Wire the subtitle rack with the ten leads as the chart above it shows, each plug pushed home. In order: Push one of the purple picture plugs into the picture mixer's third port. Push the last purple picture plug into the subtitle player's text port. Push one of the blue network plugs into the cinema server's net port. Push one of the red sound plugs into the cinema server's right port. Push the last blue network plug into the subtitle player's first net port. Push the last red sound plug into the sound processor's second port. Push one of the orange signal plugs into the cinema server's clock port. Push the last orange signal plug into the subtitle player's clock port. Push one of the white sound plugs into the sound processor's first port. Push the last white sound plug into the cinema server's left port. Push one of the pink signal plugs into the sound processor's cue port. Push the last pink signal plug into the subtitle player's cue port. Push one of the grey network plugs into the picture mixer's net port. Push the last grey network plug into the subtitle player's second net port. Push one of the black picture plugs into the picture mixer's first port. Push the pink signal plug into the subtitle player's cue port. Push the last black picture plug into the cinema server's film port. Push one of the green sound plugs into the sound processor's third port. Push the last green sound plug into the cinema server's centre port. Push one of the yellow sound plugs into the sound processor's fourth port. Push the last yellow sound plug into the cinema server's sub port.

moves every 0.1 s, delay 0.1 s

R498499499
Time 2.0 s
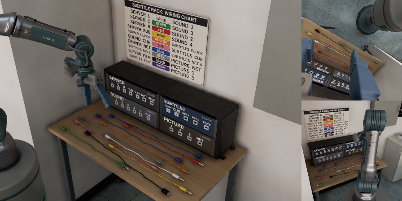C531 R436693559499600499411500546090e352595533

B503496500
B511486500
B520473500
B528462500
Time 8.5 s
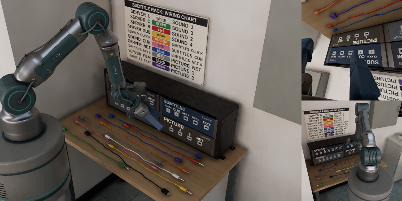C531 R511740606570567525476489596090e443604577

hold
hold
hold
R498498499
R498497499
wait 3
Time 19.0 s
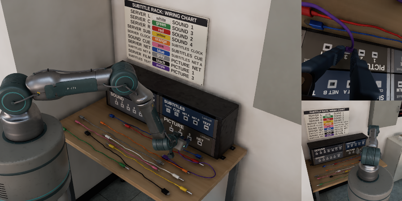C531 R542778608542553573418488556020e472657553

hold
hold
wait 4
R500498500
R501498502
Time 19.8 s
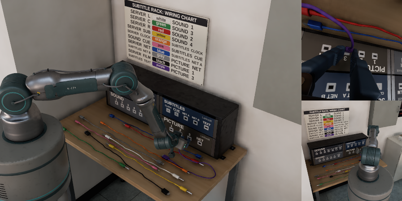C531 R542778608542554573418488556020e472657553

R502498503
R502498504
R503498504
R503498504
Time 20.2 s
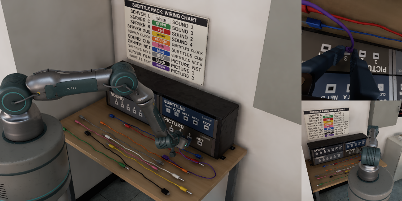C531 R543778610542554573418488556020e472658554

R502498504
R502498505
R503497506
R499499500
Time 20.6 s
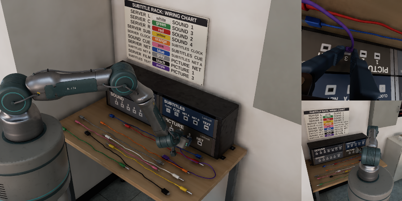C531 R544778610542555572418487556020e472658555

hold
hold
R499497500
hold
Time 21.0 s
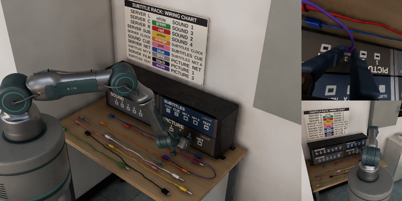C531 R544778610542554573418488556020e472659555

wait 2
R498497500
R497497499
R497497500
R497498500
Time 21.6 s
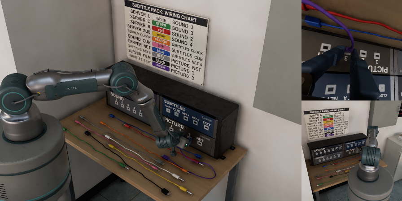C531 R543777610542554573418488556020e472658555

R498498502
R500498504
R502498505
R498498500
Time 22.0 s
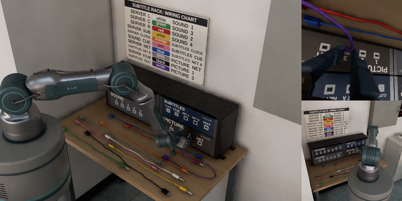C531 R543777611542554573418488556020e472658555

hold
R498498499
hold
hold
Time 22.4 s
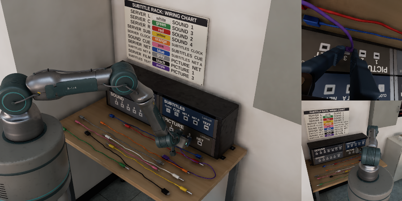C531 R543777611542554573418488556020e472658555

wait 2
R498498499
R497498498
R498497498
R499496498
R501496500
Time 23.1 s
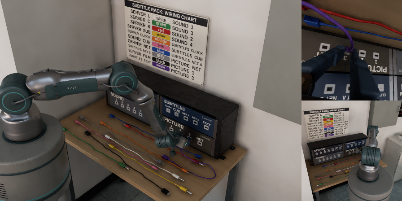C531 R543777610542554573418488556020e472657555

R501497502
R502498504
R503498505
R499498500
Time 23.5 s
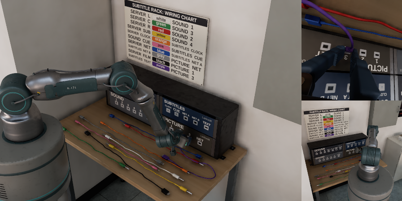C531 R543777610541554573418488556020e472657555

hold
hold
hold
hold
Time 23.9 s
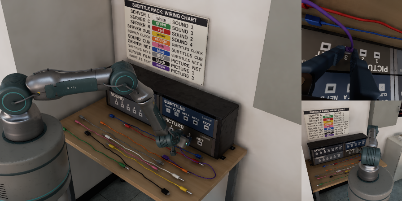C531 R543777611542554573418488556020e472657555

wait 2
R498498499
R497498499
R497501498
R498503499
R499503500
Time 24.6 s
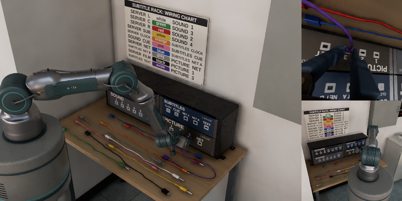C531 R543777610542554573418488556020e472658555

R501501502
R502499504
R502498505
R499498500
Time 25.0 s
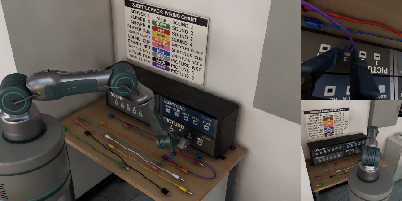C531 R543778611541554573418487556020e472659555

hold
hold
R498498500
hold
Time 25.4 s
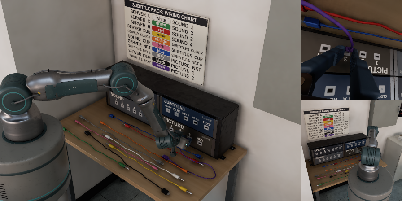C531 R543778611542554573418488556020e472659555

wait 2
R497498499
R498498498
R499496496
R501495496
R502495499
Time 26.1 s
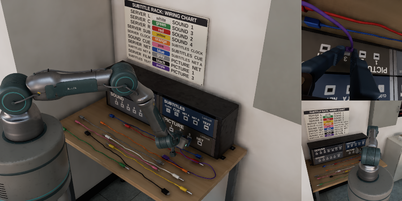C531 R543778610542554573418488556020e472658554

R503497503
R503498505
R499498500
hold
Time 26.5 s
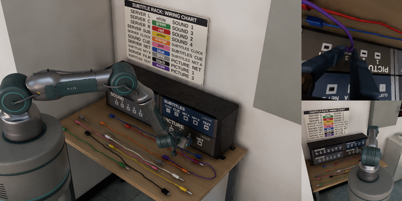C531 R544777610542555573418488556020e472658555

hold
hold
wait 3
R498498499
R497498498
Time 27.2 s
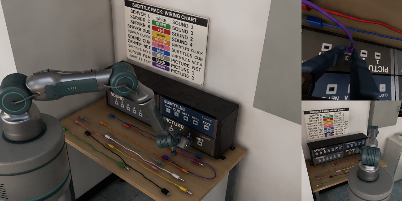C531 R544777610542554573418488556020e472658554

R497500498
R497501499
R499501501
R501500503
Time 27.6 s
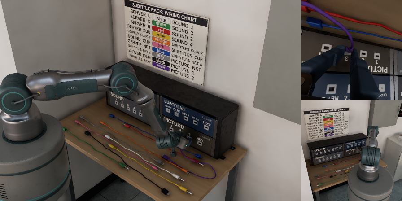C531 R544778610542554573418488556020e472658554

R502499504
R503498505
R499498500
hold
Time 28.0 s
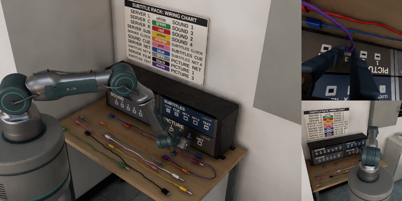C531 R544778610542555573418488556020e472659555

hold
hold
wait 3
R498498499
R497497499
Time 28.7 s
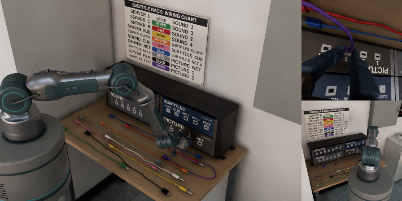C531 R544778610542554573418488556020e472659554

R495497500
R494497501
R495497503
R499497504
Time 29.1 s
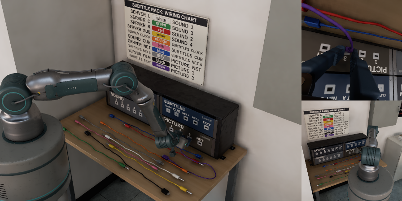C531 R542778611542554573418488556020e472658555

R502498505
R503498504
R499498500
hold
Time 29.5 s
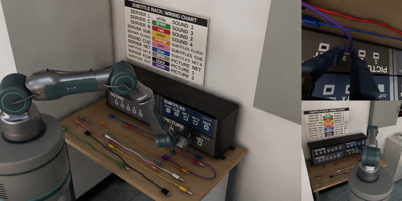C531 R543777611541554573418488556020e472658555

hold
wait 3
R498498499
hold
R498498498
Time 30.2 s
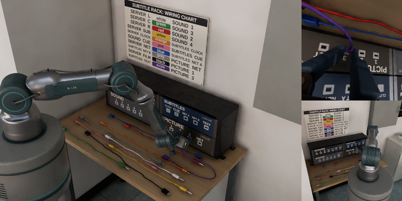C531 R543777611542554573418488556020e472658555

R498496497
R499495498
R501496501
R502498503
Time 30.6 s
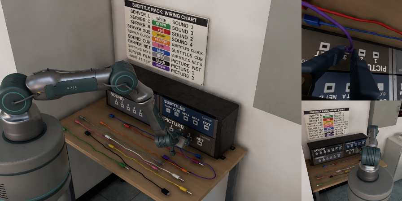C531 R543777611542554573418488556020e472657555

R502498504
R503497505
R499498500
hold
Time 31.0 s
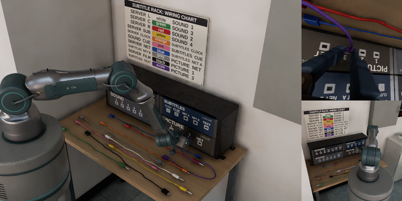C531 R543777611542555573418487556020e471657555

hold
hold
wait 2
R497497499
R496497498
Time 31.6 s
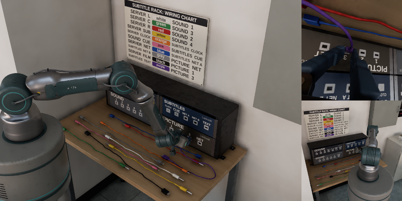C531 R543777611542554573418488556020e472657555

R497498497
hold
R498499498
hold
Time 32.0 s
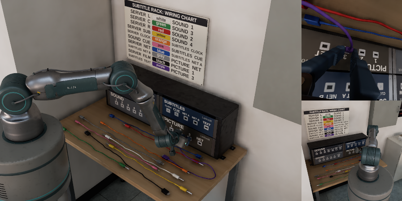C531 R542777610542554573418488556020e472657555

hold
hold
R499499499500500499500
R499501497499501498500
R499502498
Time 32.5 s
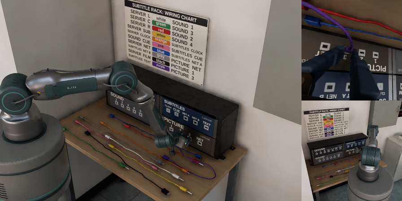C531 R542777610542554573418488556020e472657555

R501500501
R502498504
R503498504
R502498504
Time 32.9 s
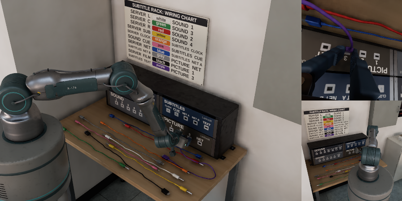C531 R543778611543554572418490557020e472658555

R502498504
hold
hold
R499498500
hold
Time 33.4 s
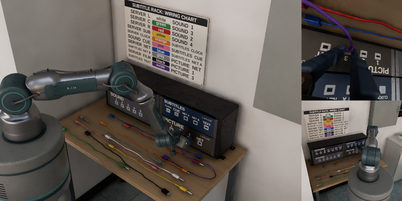C531 R544778611543554572418489557020e471658556

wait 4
R499498502
R500498503
R502498505
R503497507
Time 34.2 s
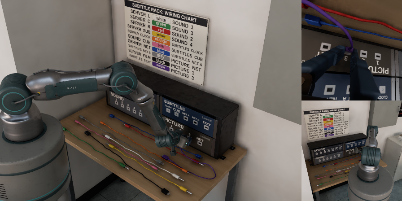C531 R544778611543554572418489557020e471658556

R504497509
R505497509
R505497509
hold
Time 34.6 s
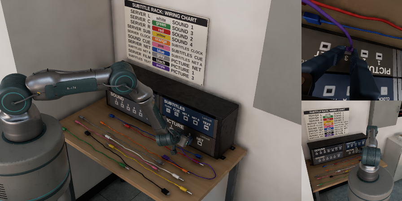C531 R545778612543555571419490557020e471658557

hold
R500497504501499498510
R498498501
R497498500
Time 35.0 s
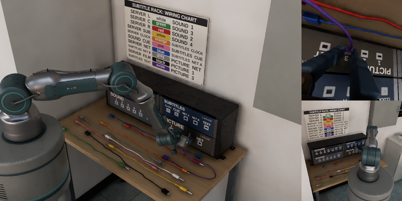C531 R545777613544555572419490557025e471658557

R495498496500498500500
R490489490499493501500
R483481484498488501500
R475471475497484501500
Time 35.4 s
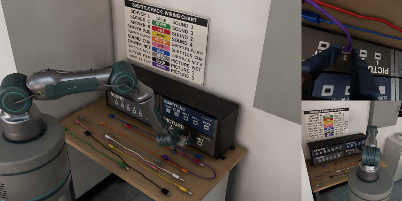C531 R543776611539555574415490552030e472654553

R468466468497482501500
R464463464496481502500
R462464463496480502500
R462465462496480502500
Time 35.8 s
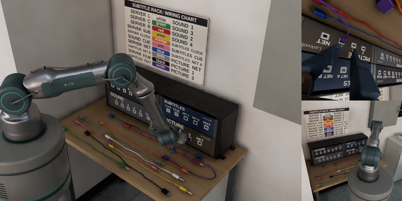C531 R530763598520559578405491531030e470639542

R462467461496480501500
R461469460496480501500
R460471459496480501500
R458477458495480501500
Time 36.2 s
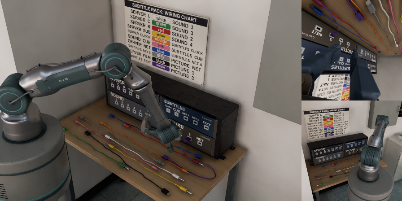C531 R516750583499563578401491505030e467625532

R460486460495480500500
R473509476496480500500
R491531495496481500500
R508544516496481500500
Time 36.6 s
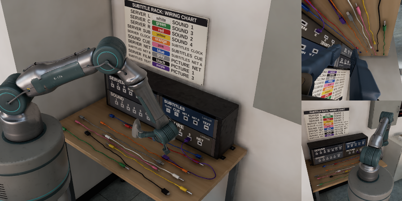C531 R503749570479567571402492480030e467627529

R519542528496481499500
R524538534496481498500
R524536533496482498500
R518531525497485498500
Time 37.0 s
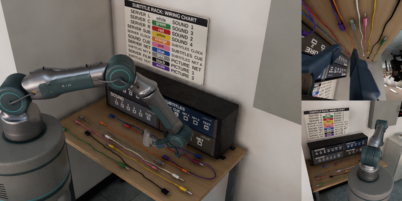C531 R512766581462571559411491455030e473652541

R511526516498488498500
R505513507499493498500
R500504502500498498500
hold
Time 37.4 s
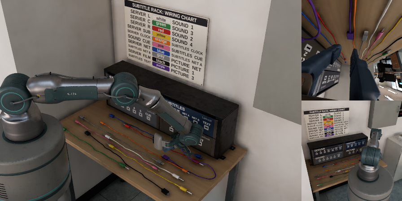C531 R516775586454573551419490442030e473665546

hold
hold
R500499500
hold
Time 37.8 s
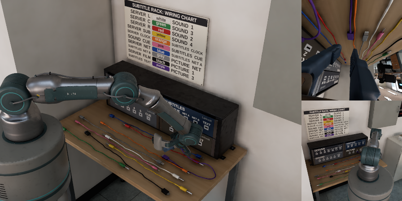C531 R516775587455573551419491442030e473665546

hold
hold
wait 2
R497504500503496503500
R497511500507493506500
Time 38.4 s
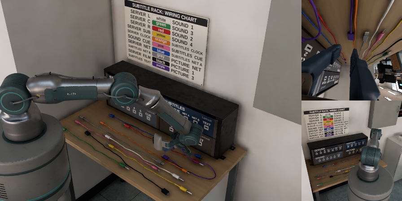C531 R516775587455573552419491442030e473667546

R496516500509492507500
R496511500507493505500
R494504500504496503500
hold
